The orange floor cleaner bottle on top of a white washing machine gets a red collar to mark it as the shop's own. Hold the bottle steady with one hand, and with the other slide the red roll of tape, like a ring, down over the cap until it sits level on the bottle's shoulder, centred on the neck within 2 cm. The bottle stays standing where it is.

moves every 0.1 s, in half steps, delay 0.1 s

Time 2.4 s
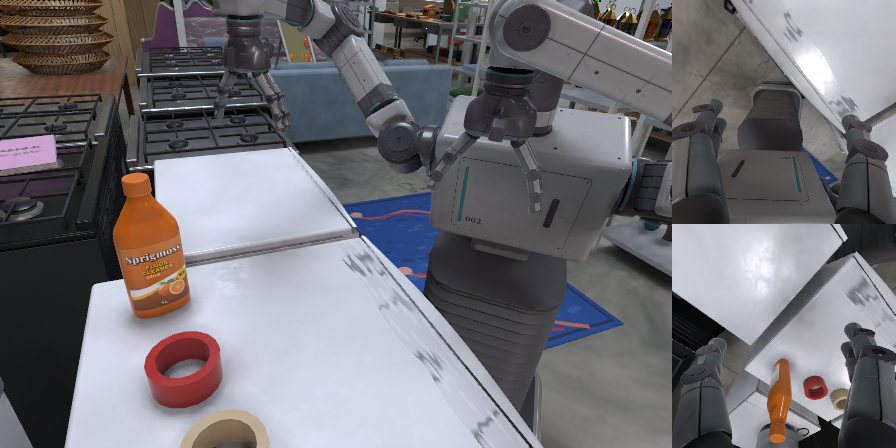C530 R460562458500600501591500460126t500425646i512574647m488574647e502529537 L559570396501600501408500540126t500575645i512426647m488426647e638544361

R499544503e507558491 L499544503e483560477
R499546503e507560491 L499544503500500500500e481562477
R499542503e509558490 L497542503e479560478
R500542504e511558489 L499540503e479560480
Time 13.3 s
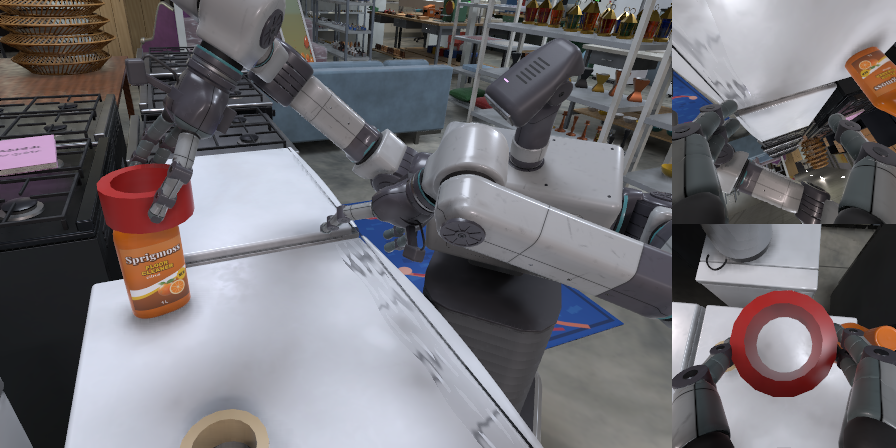C530 R445557370450582471450500586095t500442646i512555647m488555647e474543474 L512590395451570551413464466100t500559645i512442646m488442646e626585349

R444490601500484500500 L435522499527476515500
R442510601500484500500 L437522498527474515500
R444518599500486500500 L437522498529474515500
R456518575500490500500e474560551 L438522500529474515500
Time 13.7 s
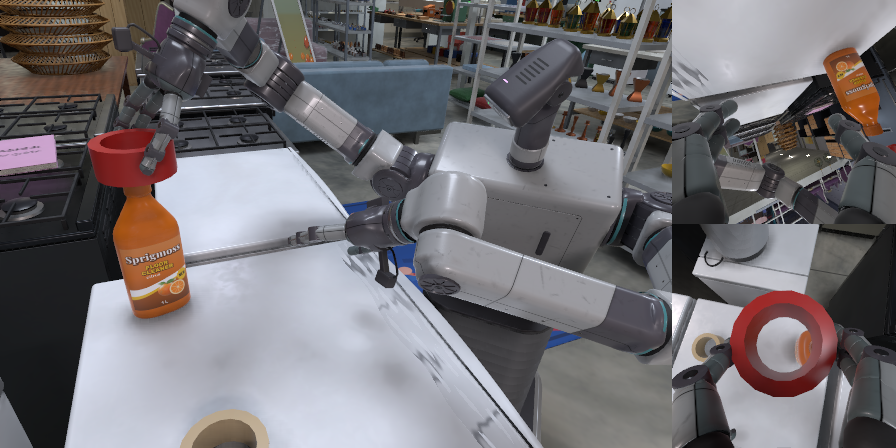C530 R434553389454582465439500580095t500442646i512555647m488555647e468552491 L499593395435554554425465445100t500559645i512442646m488442646e623595349

R473514547500494500500 L437522498529476515500
R489508521 L437522498529476515500
R497504508 L438522500527476515500
L437520503527474515500
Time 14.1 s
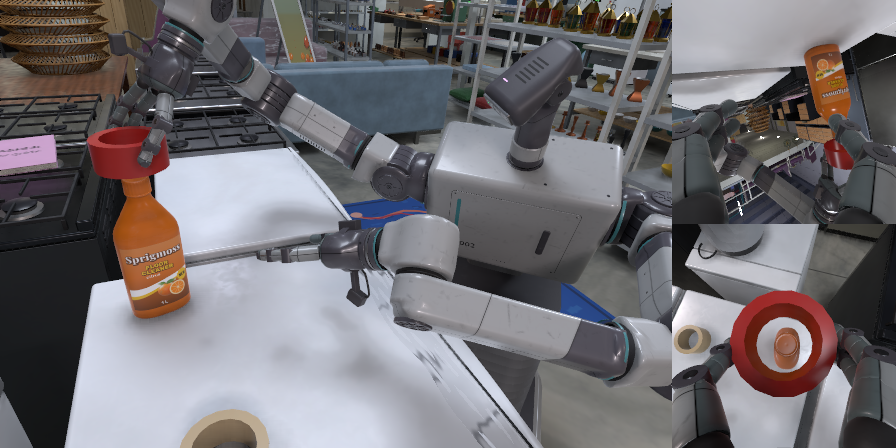C530 R428556400456582463435500576095t500442646i512555647m488555647e464562499 L485597394422535551439472426100t500559645i512442646m488442646e619606352

L437520503529474515500
L437520503529474515500
L436518505529476515500
L435514510527476515500
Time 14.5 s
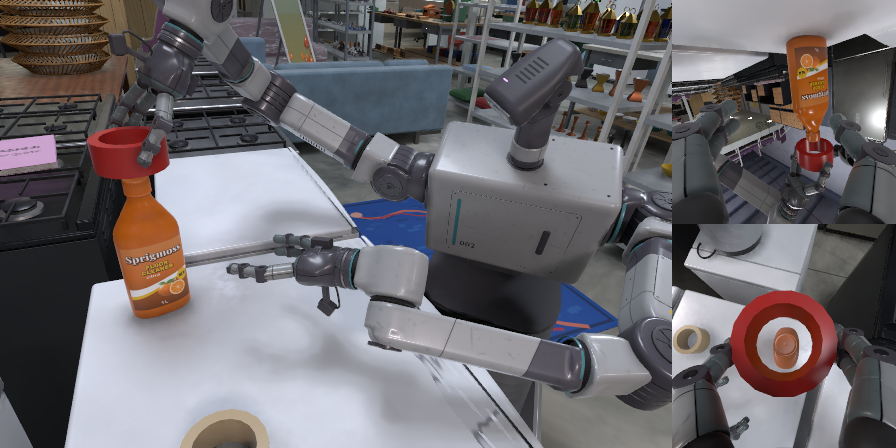C530 R428556400456582463435500576095t500442646i512555647m488555647e464561499 L472601394411517542456484412100t500559645i512442646m488442646e613615356

R500500504500498500500 L437512514527476513500
L451510512521480511500
L469504510514486508500
L486502503
